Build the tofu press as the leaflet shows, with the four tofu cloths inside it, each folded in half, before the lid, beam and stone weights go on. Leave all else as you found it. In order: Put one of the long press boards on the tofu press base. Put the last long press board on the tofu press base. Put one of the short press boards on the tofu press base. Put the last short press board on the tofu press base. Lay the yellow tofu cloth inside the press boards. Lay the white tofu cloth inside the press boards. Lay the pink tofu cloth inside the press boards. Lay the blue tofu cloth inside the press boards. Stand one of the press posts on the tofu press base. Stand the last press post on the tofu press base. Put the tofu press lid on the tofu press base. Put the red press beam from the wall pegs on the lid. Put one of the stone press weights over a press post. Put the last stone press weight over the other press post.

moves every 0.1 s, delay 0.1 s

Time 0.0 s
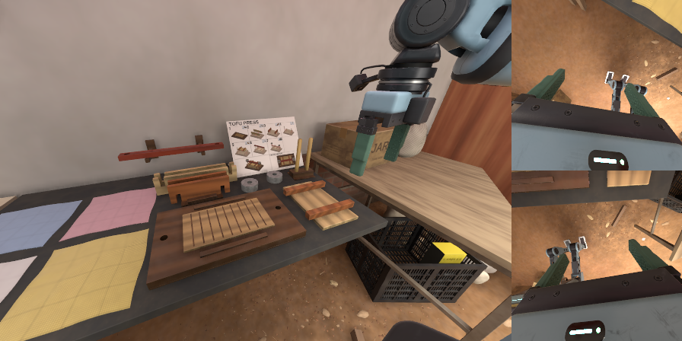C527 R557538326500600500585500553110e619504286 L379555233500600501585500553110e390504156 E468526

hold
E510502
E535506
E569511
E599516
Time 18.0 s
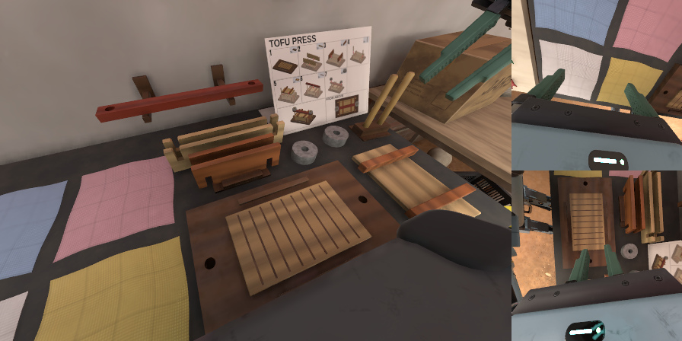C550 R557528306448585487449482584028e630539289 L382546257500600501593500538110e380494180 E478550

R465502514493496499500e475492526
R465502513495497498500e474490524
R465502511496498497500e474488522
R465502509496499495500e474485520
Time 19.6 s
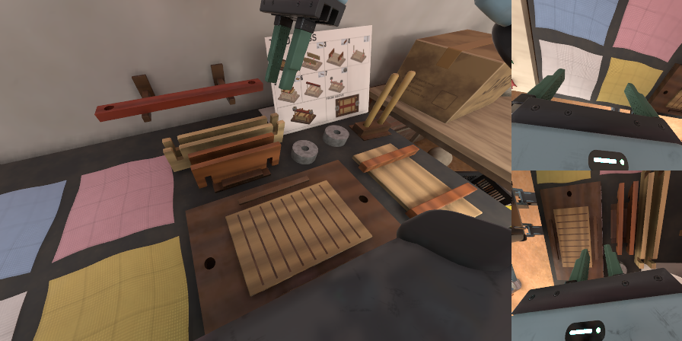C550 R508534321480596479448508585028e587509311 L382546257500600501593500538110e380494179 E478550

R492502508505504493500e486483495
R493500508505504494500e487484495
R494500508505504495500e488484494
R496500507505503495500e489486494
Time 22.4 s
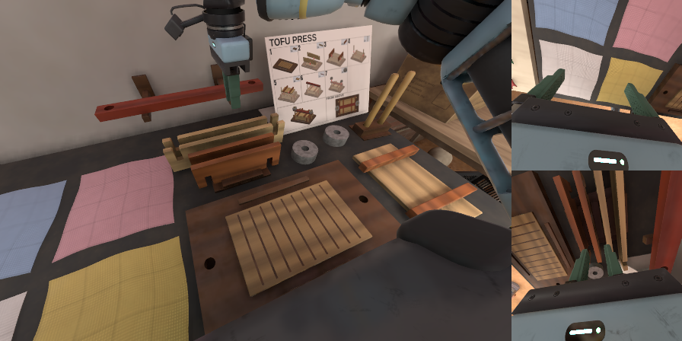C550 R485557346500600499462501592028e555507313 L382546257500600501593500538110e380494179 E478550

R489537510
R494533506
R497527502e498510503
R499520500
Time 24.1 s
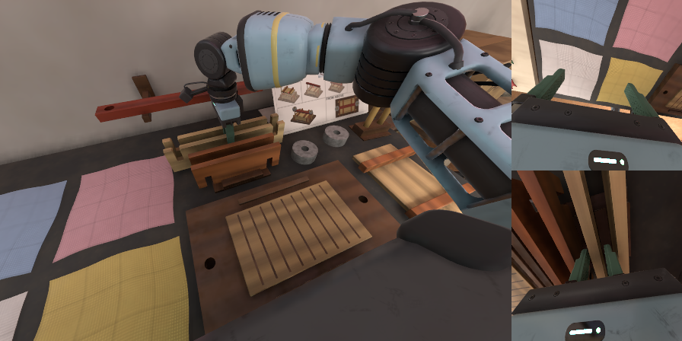C550 R480589350500600499462500592028e549523317 L382546257500600501593500538110e380494179 E478550

R500512500e499503501
R500506500
hold
R500500500
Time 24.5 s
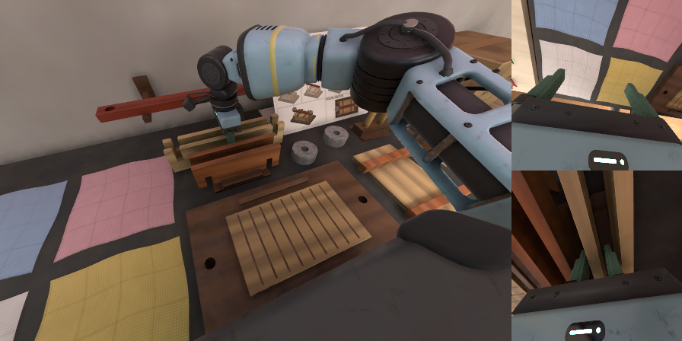C550 R480593351499600500462500592028e549525318 L382547257500600501593500538110e380494180 E478550

R500500500
R500500500500500500472
hold
hold
hold
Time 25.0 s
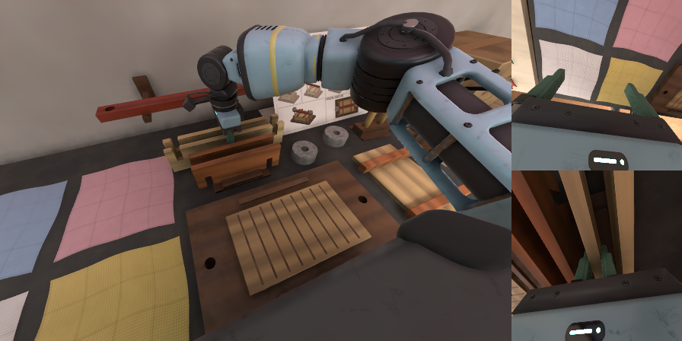C550 R480593351500600500462500592016e549525318 L382547257500600501593500538110e380494180 E478550

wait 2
R500495500
R500488500
R500479500
R500473500
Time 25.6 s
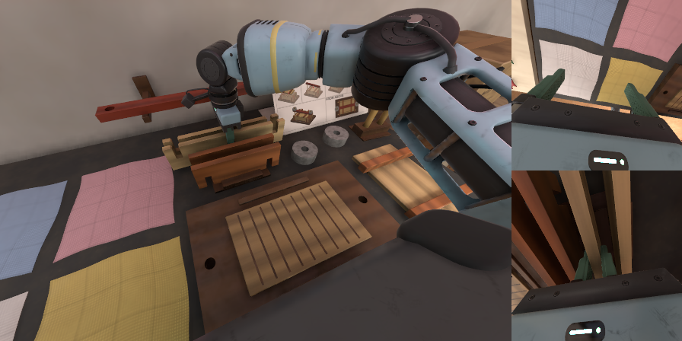C550 R480590350500600500462500592016e549524318 L382547257500600501593500538110e380494179 E478550

R500469500
R499467500e497483495
R499467499e499483494
R501467499e498484495
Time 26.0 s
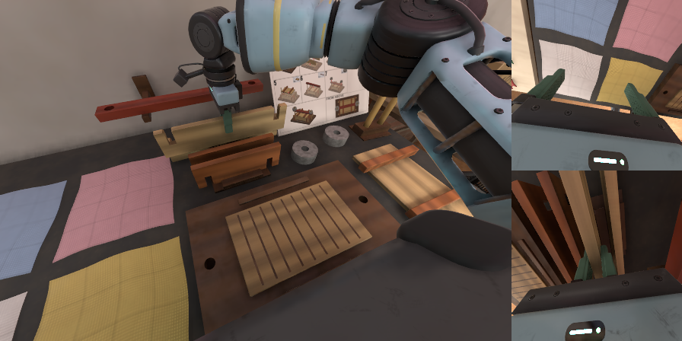C550 R480576350500600500462500592016e549518316 L382546257500600501593500538110e380494179 E478550

R502470497
R504475494
R512483485
R520490476
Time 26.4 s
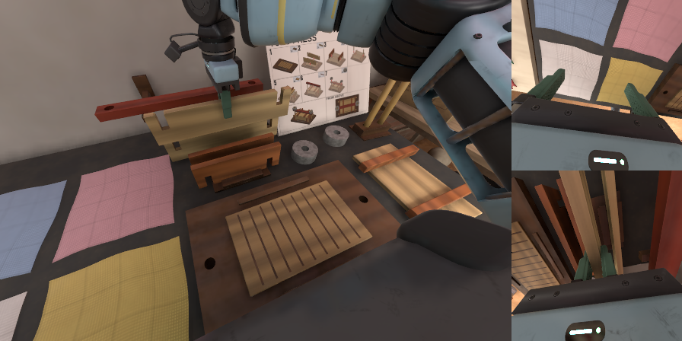C550 R481564348500600500462500592016e550512314 L382546257500600501593500538110e380494179 E478550

R526496468e539487498
R529499463
R531500461e541499499
R531500461e539506500
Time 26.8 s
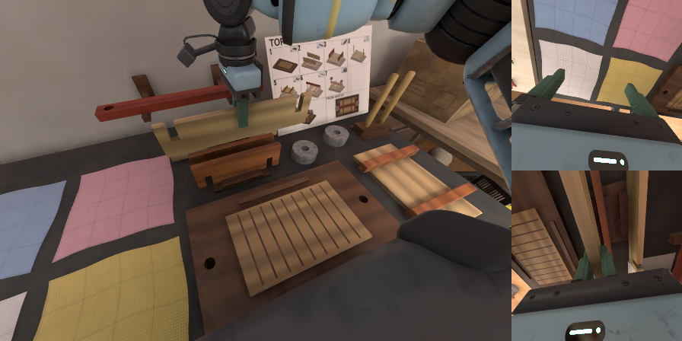C550 R493563334499600500462500592016e565507314 L382546257500600501593500538110e380494179 E478550

R531500461e537511500
R531501461
R528503465
R524506469e525510497
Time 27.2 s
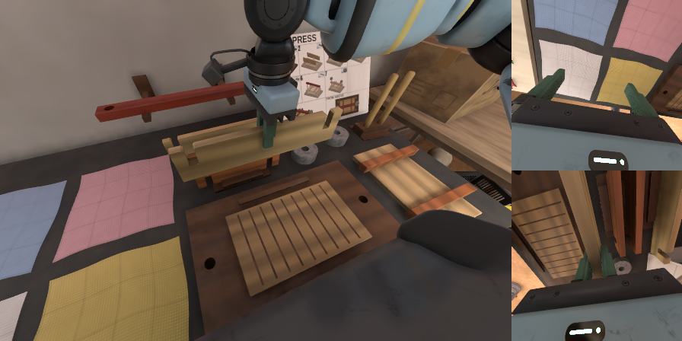C550 R506563318499600500462499592016e582510313 L382546257500600501593500538110e380494179 E478550

R517512477e516516501
R511518486
R506523493
R503527496
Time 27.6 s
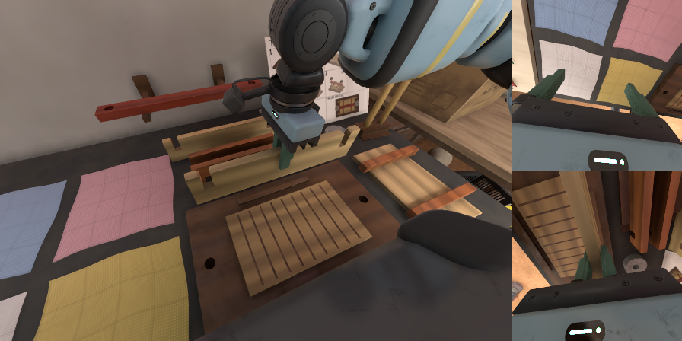C550 R513569309500600500462500592016e590515313 L382546257500600501593500538110e380494179 E478550

R502528498
R501526500
R500520500
R500513500
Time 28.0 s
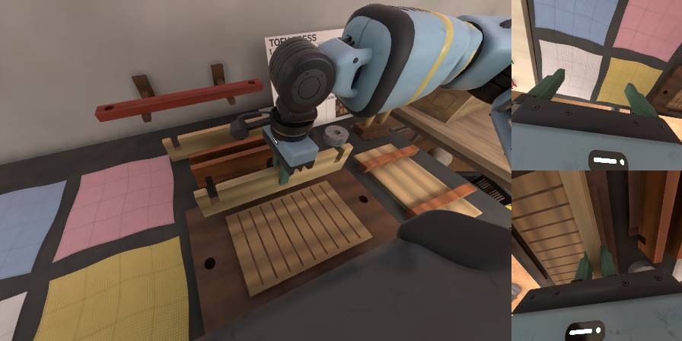C550 R514581308500600500462500592016e591521314 L382546257500600501593500538110e380494179 E478550

R500506500
hold
hold
hold
R500502499e500496499
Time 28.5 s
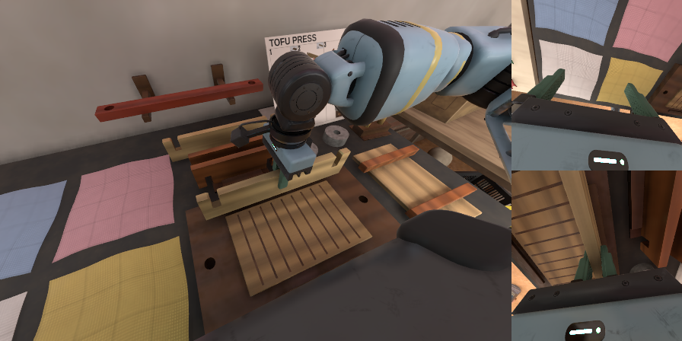C550 R514584308500600500462500592016e591523315 L382546257500600501593500538110e380494179 E478550

R500505499e500499500
R501506499e500501500
R501506500e500502500
R500506500
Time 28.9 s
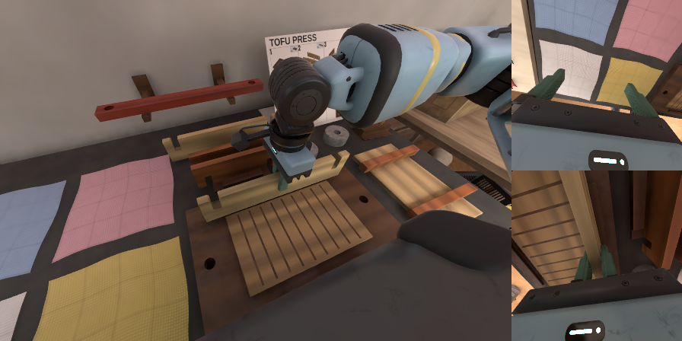C550 R514585308499600500462500592016e591522315 L382546257500600501593500538110e380494179 E478550

R500509500
hold
hold
hold
hold
